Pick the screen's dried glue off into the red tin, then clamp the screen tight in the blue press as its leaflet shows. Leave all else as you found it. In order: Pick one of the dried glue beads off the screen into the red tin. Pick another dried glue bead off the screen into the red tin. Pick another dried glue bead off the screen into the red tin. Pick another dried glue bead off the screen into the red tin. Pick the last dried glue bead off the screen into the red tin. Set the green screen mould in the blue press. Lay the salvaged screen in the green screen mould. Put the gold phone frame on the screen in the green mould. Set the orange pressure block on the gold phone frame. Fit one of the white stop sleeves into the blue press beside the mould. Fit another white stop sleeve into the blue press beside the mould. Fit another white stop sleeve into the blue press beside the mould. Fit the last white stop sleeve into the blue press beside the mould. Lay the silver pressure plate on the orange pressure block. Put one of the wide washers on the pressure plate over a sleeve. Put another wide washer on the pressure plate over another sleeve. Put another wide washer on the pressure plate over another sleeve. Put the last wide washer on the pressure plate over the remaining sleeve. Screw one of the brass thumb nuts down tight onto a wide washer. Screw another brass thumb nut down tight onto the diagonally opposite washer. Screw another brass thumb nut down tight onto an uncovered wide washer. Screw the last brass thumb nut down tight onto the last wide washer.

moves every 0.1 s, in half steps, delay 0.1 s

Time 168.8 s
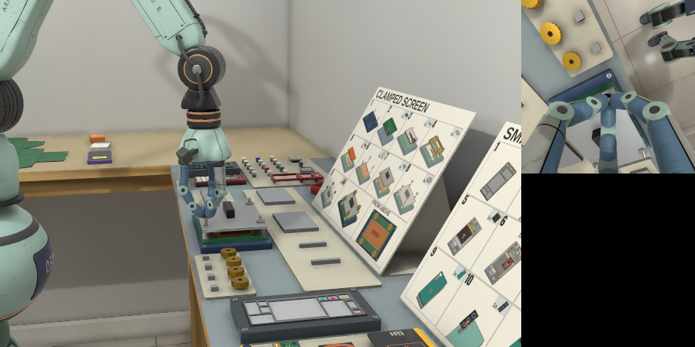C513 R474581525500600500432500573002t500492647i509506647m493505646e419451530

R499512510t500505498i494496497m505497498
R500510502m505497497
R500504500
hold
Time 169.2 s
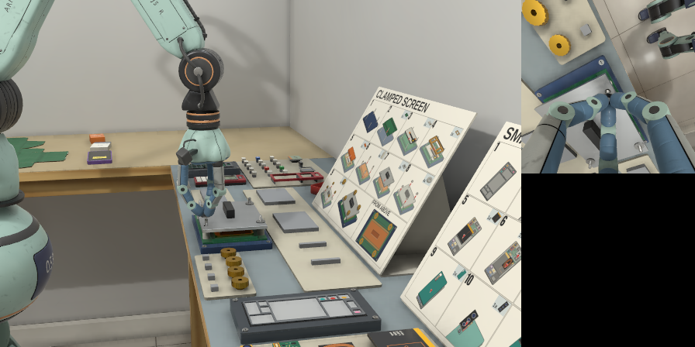C513 R473583530499600500432499573002t500492647i509506647m493505647e420451531

hold
R502502498
R504502498
R502504500
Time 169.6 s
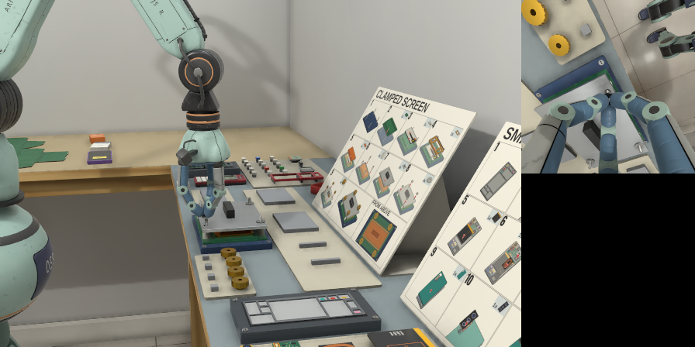C513 R473583530499600501432499573002t500492647i509506647m493505647e420452531

R500504500498500500500
R500508500
R500510500
R500508500
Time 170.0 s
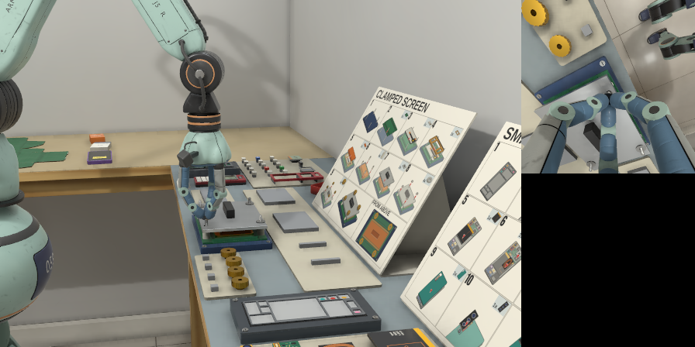C513 R473584530499600500432500573002t500492647i509506647m493505647e421452531

hold
hold
hold
Rt500502498i496498497m502498498
Rt500496499i501500498m497501499
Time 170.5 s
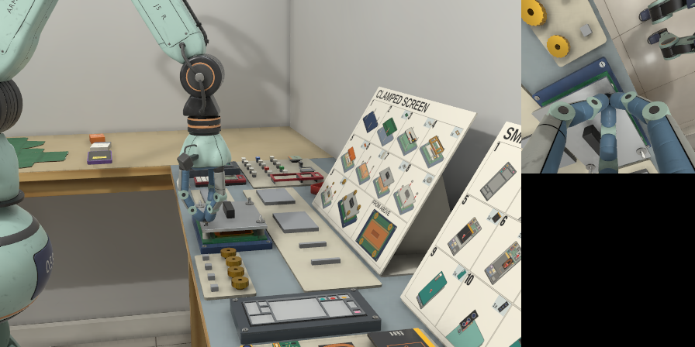C513 R473585530500600500432500573002t500492647i509506647m493505647e422452531

Rt500492499i505502499m493503500
Rt500492500i506503500m493504500
Rm495503501
Ri502501500
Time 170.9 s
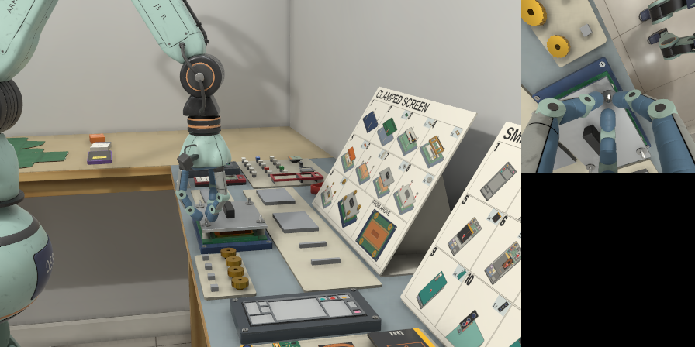C513 R473585530500600500432500573015t500484646i513508646m487507646e422452531

hold
R502498498500502500500
R507490485500512500500
R513482467500528500500t500494500i506503500m495503500
R523490440500550500500t500492500i507504500m493504500
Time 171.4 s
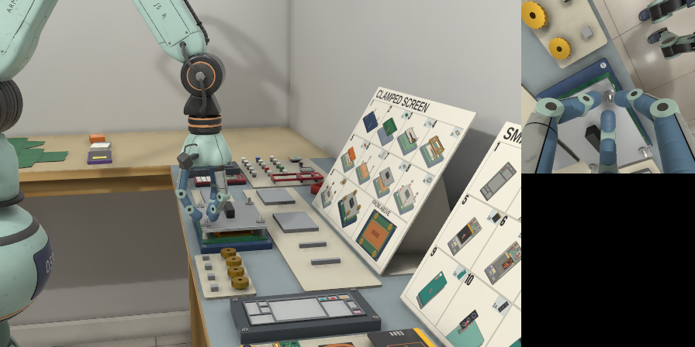C513 R474584528499600500435500576017t500483646i514508646m486508647e422452531

R533504414500570500500
R540510403500580500500
R540510403500580500500
R540510403498580500500
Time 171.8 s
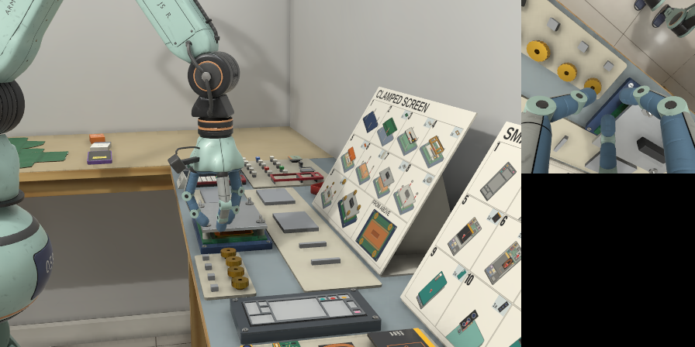C513 R481584512499600501476499597032t500476646i521512646m479512647e426455524

R535510406498576500500
R530508424498562500500
R520506447498544500500
R512502473498522498500
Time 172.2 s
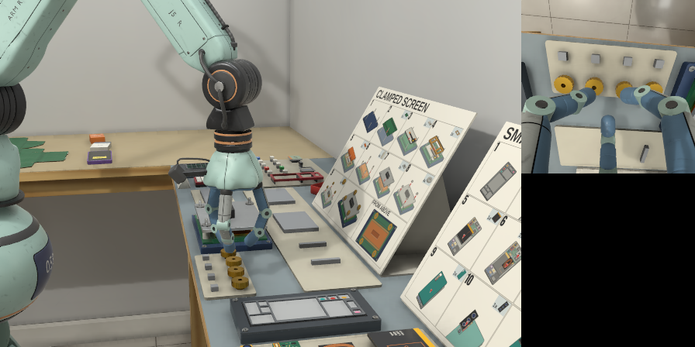C513 R488586493499600501530500595033t500476646i521512646m479512647e433461516

hold
hold
R500500502500500500500
R498504502
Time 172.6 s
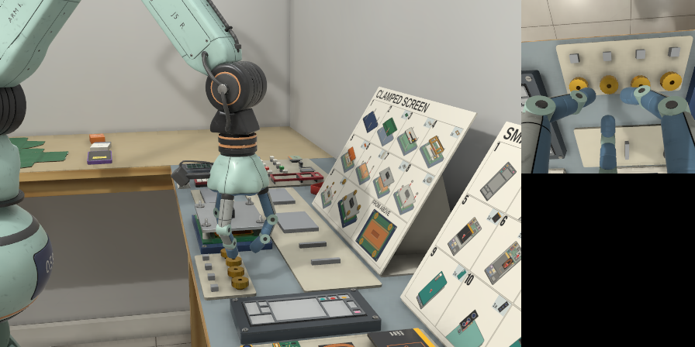C513 R490586489500600500539500592033t500476646i521512646m479512647e434462514

R494522502
R490542501
R492548499
R496540500
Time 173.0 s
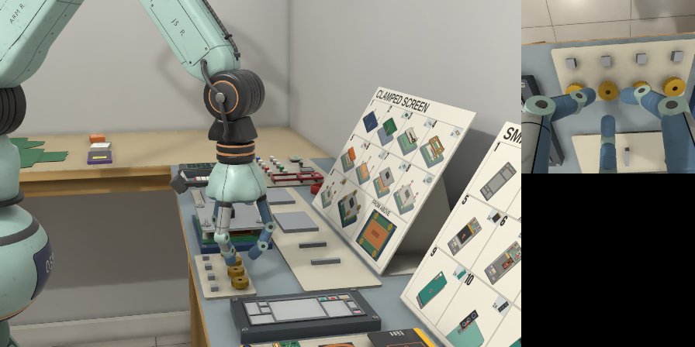C513 R489591490500600500540500592033t500476646i521512646m479512647e436463513

R500522500
hold
R500500500
Rt500505500i496498500m504498500
hold
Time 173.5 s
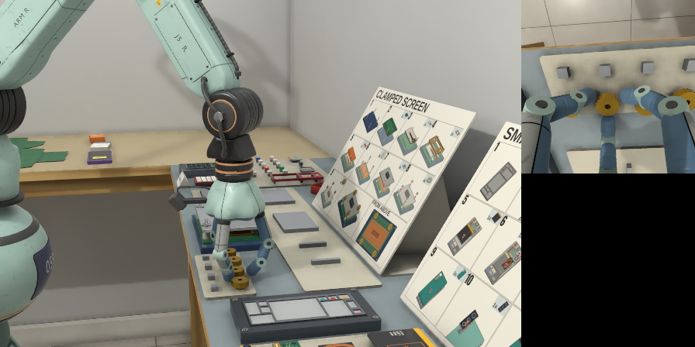C513 R488596490500600500540500592033t500476646i521512646m479512647e438466512

Rm504497500
Rt500505500i496498500m504497500
Rt500500501i496498500m501500500
Rt500499500i496498500
Rt500505498i495497498m507496497
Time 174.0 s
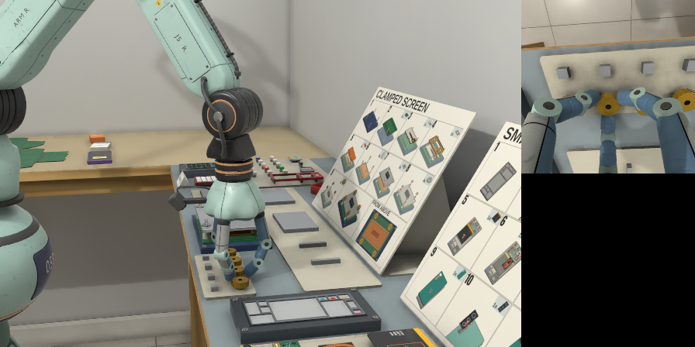C513 R488596490500600500540500592023t500481647i517510647m482510647e438466512

Rt500510496i491495495m512493494
Rt500511495i490494494m513492493
hold
Rt500509496m512493494
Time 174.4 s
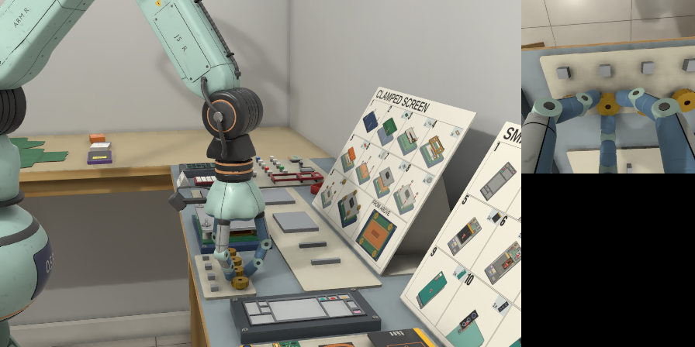C513 R488596490500600500540500592021t500482647i516509646m484510646e438466512

hold
hold
R500482500
R500464506500496500500
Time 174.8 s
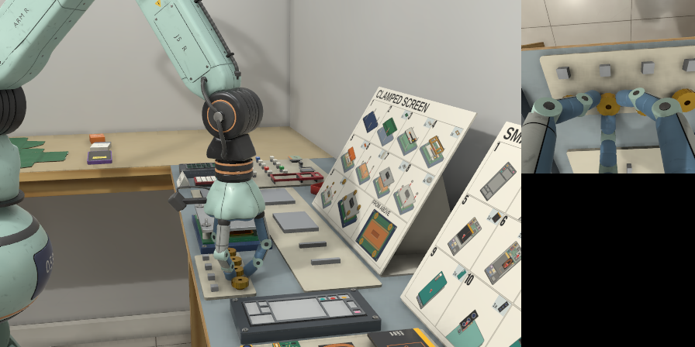C513 R488596490500600500540500592021t500482646i516509646m484510646e438466512

R501460538500472500500
R504464573500444502500
R506470597500426502500
R508476607502416500500
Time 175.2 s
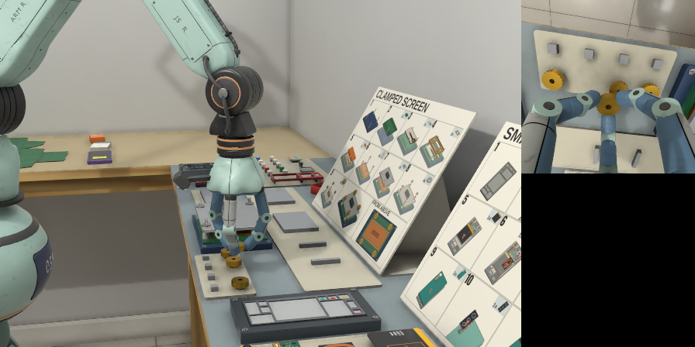C513 R489588500499600500513500599021t500482646i516509646m484510646e434461517

R507480609502414500500t500509496i488493494m512492494
R507482609502414500500t500511495i487492492m513491493
R507482609502414500500t500512494i485491491m515490492
R506482607500416500500
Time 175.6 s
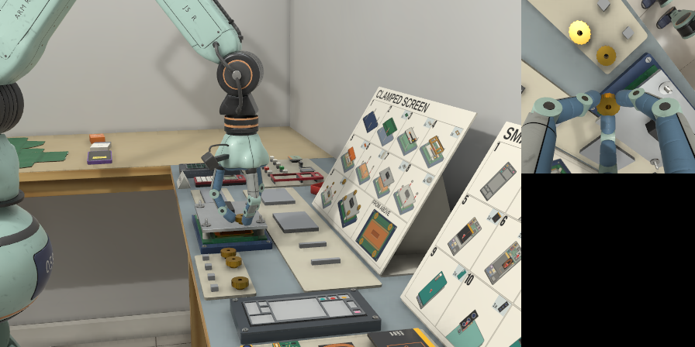C513 R490583524499600500450500587020t500482646i516509646m484509646e431458528

R508482607500414500500m516491492
R507482611502414500500
R507482609502414500500
R506484607502416500500
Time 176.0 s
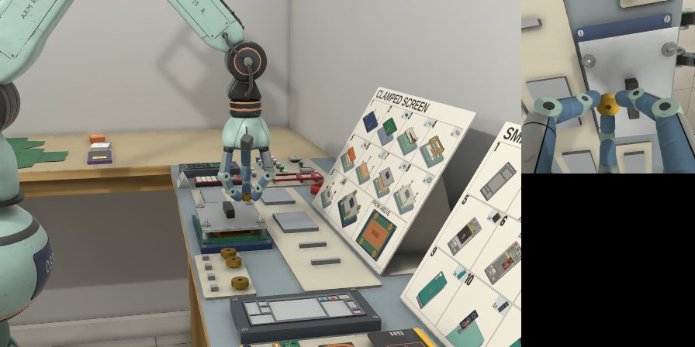C513 R492580547499600499408500539020t500482646i515509646m484509646e429457537

R505502587502432500500
R505520563502450500500
R503526532502474500500
R501520510t500510495i488492493m514493493
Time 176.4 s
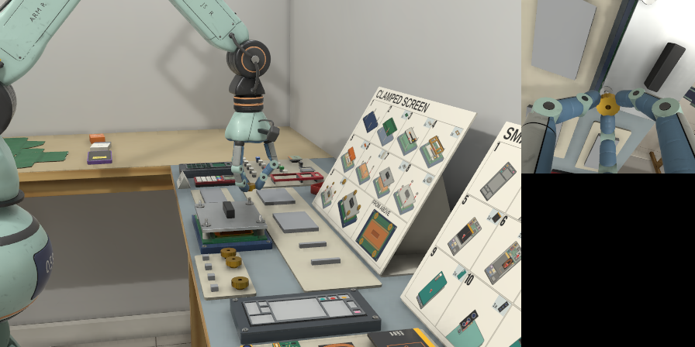C513 R493581564499600500400499494020t500482646i515509646m484509646e431460544

Rt500508497i490494495m511494495
R500502498
hold
Rt500509496
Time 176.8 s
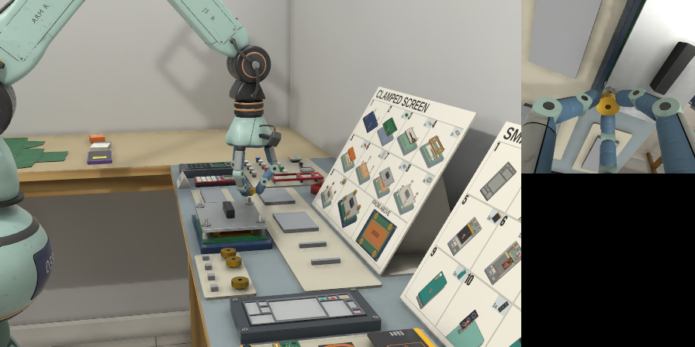C513 R493583564499600500400499493021t500481646i516509646m484509646e432461545

hold
R500502500
R498504498
R498504498
R500504500
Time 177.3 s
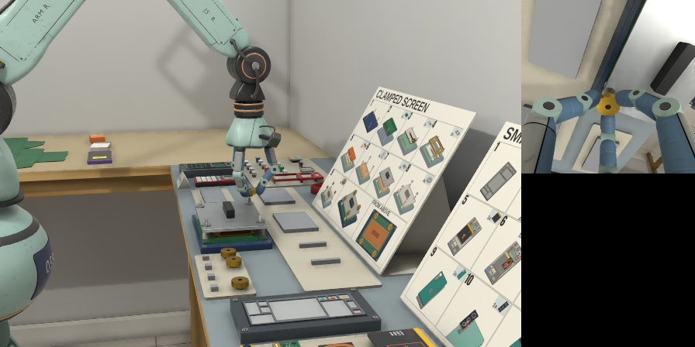C513 R493584564499600500400499493021t500482646i516509646m484509646e432461545

R500508500
R500510500
hold
R500502500
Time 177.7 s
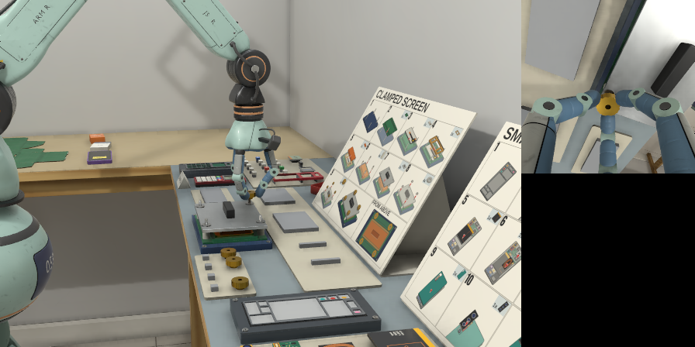C513 R493585564499600500400499493021t500482646i516509646m484509646e433462545

hold
hold
R500504500
R500508500500508500500
R500506500500548500500
